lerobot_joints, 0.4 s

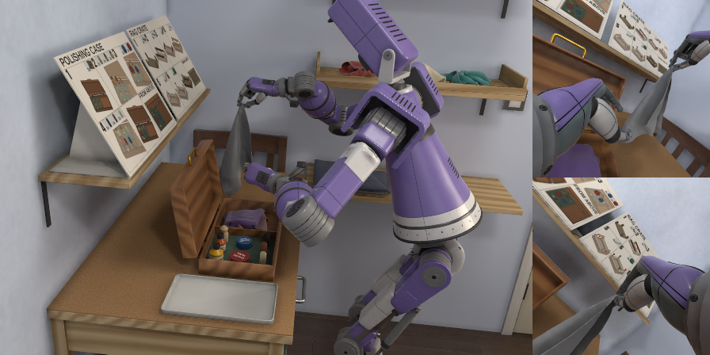R joints 74 32 -43 126 12 -77 31, 570 -70 359, 67 -2 -74, 69 38 61, 0, tips 15 40 123, 17 53 125, 6 45 63, -10 43 56. L joints 50 56 -70 128 -47 -42 156, 456 50 185, 46 -81 -35, -87 -35 -34, 24, tips 15 -20 124, 15 -74 125, 6 -44 74, -10 -40 66. Torso joints 463. Base. Camera -147 1474 826, 34 -85 -39, -92 -39 5
{"right_j1.pos": 74.4, "right_j2.pos": 31.8, "right_j3.pos": -42.8, "right_j4.pos": 125.9, "right_j5.pos": 11.9, "right_j6.pos": -77.3, "right_j7.pos": 30.8, "right_grip.pos": 0, "right_thumb_x.pos": 15.3, "right_thumb_y.pos": 39.7, "right_thumb_z.pos": 123.4, "right_index_x.pos": 16.6, "right_index_y.pos": 53.5, "right_index_z.pos": 124.7, "right_middle_x.pos": 6.4, "right_middle_y.pos": 45.0, "right_middle_z.pos": 63.1, "right_ring_x.pos": -9.9, "right_ring_y.pos": 42.7, "right_ring_z.pos": 56.1, "left_j1.pos": 49.6, "left_j2.pos": 55.9, "left_j3.pos": -70.0, "left_j4.pos": 127.8, "left_j5.pos": -46.9, "left_j6.pos": -42.1, "left_j7.pos": 155.7, "left_grip.pos": 25, "left_thumb_x.pos": 14.7, "left_thumb_y.pos": -19.8, "left_thumb_z.pos": 124.0, "left_index_x.pos": 15.3, "left_index_y.pos": -73.7, "left_index_z.pos": 125.4, "left_middle_x.pos": 6.1, "left_middle_y.pos": -43.8, "left_middle_z.pos": 74.3, "left_ring_x.pos": -9.8, "left_ring_y.pos": -39.8, "left_ring_z.pos": 66.2, "t1.pos": 463.2, "forward.pos": 0.0, "left.pos": 0.0, "turn_left.pos": 0.0}

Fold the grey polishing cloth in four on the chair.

{"right_j1.pos": 74.4, "right_j2.pos": 31.8, "right_j3.pos": -42.8, "right_j4.pos": 125.9, "right_j5.pos": 11.9, "right_j6.pos": -77.3, "right_j7.pos": 30.8, "right_grip.pos": 0, "right_thumb_x.pos": 17.3, "right_thumb_y.pos": 57.0, "right_thumb_z.pos": 116.6, "right_index_x.pos": 19.4, "right_index_y.pos": 37.2, "right_index_z.pos": 117.6, "right_middle_x.pos": 6.4, "right_middle_y.pos": 45.1, "right_middle_z.pos": 63.1, "right_ring_x.pos": -9.9, "right_ring_y.pos": 41.9, "right_ring_z.pos": 56.7, "left_j1.pos": 49.6, "left_j2.pos": 55.9, "left_j3.pos": -69.9, "left_j4.pos": 127.8, "left_j5.pos": -46.9, "left_j6.pos": -42.1, "left_j7.pos": 155.7, "left_grip.pos": 25, "left_thumb_x.pos": 14.8, "left_thumb_y.pos": -19.5, "left_thumb_z.pos": 124.0, "left_index_x.pos": 15.2, "left_index_y.pos": -73.8, "left_index_z.pos": 125.4, "left_middle_x.pos": 6.1, "left_middle_y.pos": -43.7, "left_middle_z.pos": 74.3, "left_ring_x.pos": -9.8, "left_ring_y.pos": -39.8, "left_ring_z.pos": 66.3, "t1.pos": 463.2, "forward.pos": 0.0, "left.pos": -0.1, "turn_left.pos": 0.0}
